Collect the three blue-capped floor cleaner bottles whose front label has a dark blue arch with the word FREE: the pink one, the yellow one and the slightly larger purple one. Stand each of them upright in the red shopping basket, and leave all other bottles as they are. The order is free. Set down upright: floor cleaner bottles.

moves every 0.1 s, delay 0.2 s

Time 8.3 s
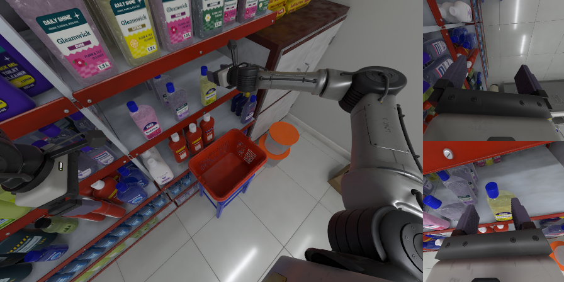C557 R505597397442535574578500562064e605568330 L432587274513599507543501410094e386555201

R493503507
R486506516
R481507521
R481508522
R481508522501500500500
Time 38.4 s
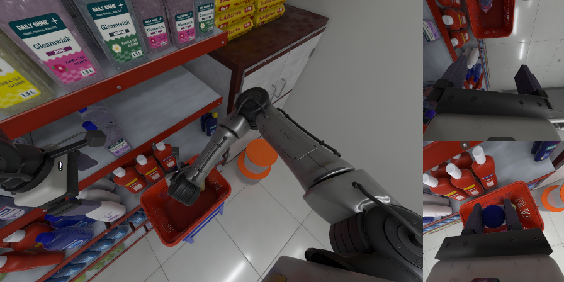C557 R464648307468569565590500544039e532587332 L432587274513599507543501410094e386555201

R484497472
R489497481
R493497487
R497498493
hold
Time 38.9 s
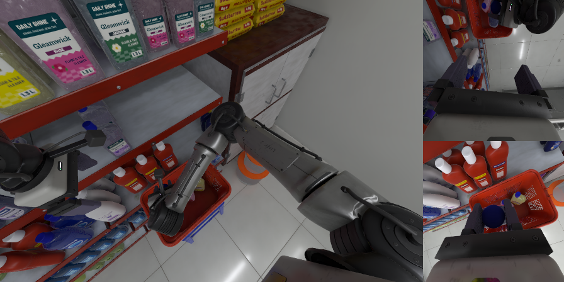C558 R454648290469569566590500543039e515591322 L432586274513599507543501410094e386555201

hold
hold
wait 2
R499497501
hold
hold
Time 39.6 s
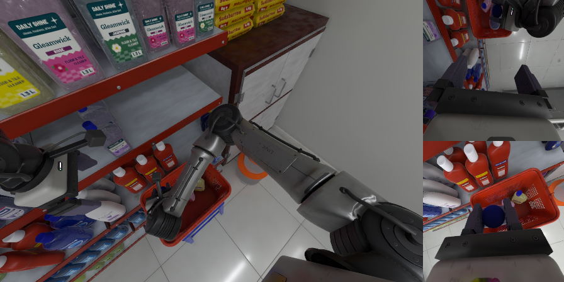C557 R454648288469568566590500543039e513592321 L432586274513599507543501410094e386555201

hold
R499509500
R499521500
R499534500
R499542500
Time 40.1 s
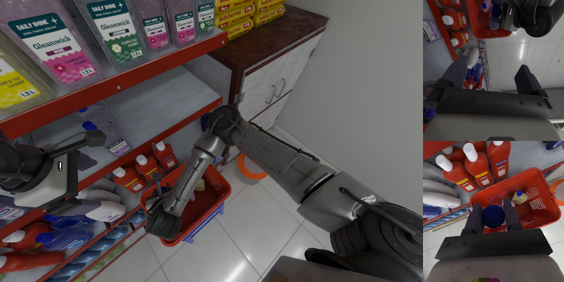C557 R453651289469568566590500543039e513593321 L432586274513599507543501410094e386555201

R500548500
R500549499
R500550499
R500549500
R500549499e499526482
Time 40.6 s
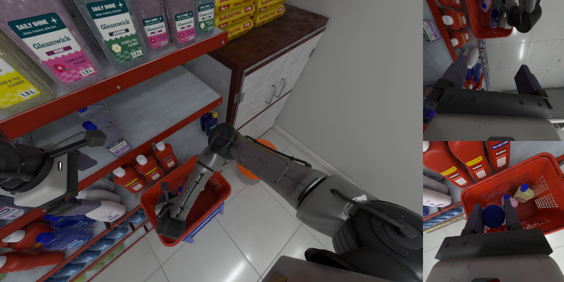C557 R453676289469568566590500543039e514607316 L432586274513599507543501410094e386555201

R500549499e498525480
R500548499e499526478
R500546499e500526477
R500541499e500523478
R500534499
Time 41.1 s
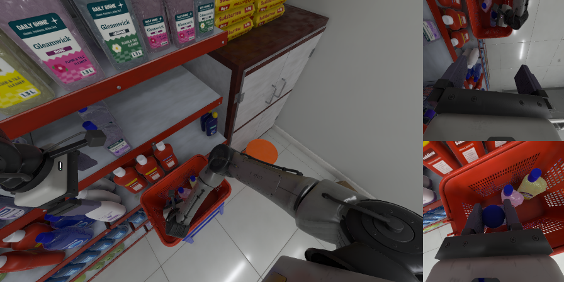C557 R453705289469568566590500543039e514622305 L432587274513599507543501410094e386555201

R500525499
R500518500e504515487
R499513500e506513490
R500509500e505511492
R500503499
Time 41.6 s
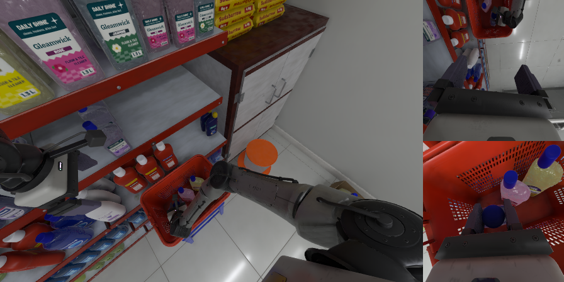C557 R453721289469568566590500543039e515632295 L432587274513599507543501410094e386555201

R500500499
hold
hold
R499502500500500500531
hold
hold
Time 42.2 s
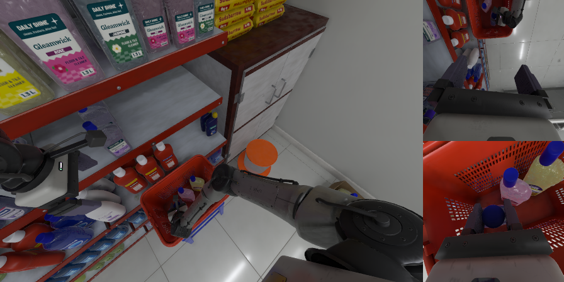C557 R453723289468568566590500543039e516635293 L432587274513599507543501410094e386555201

hold
hold
hold
hold
hold
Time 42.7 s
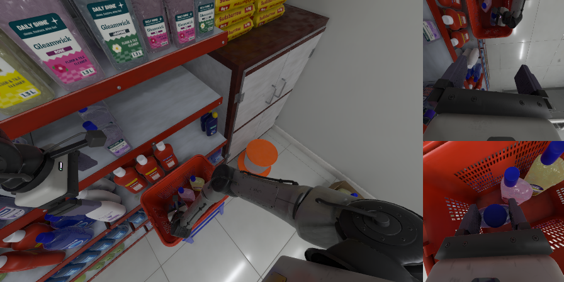C557 R453723289468568566590500543059e516635292 L432587274513599507543501410094e386555201

hold
hold
R500494500
R500484500
R500472500
R501462499
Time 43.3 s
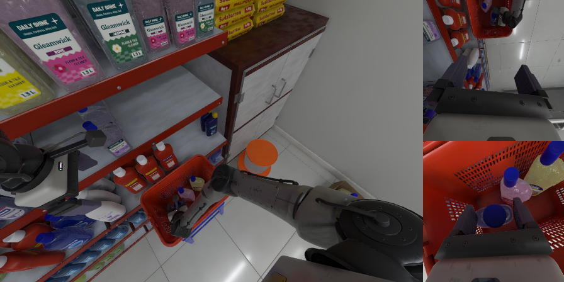C557 R453722289468568566590500543070e516635293 L432587274513599507543501410094e386555201

R501456498
R502454495
R504455492e498478519
R505457490
R504462490
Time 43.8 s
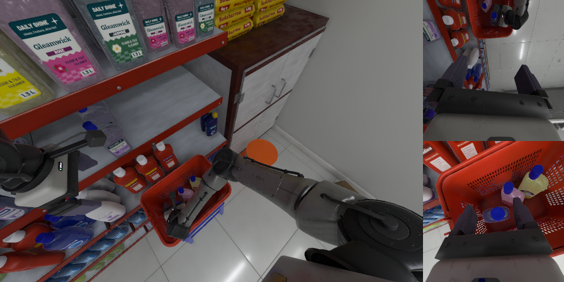C557 R453702287468568566590500543070e517625304 L432587274513599508543501410094e386555200

R504469492
R503476494
R502483495
R502490497
R501496498
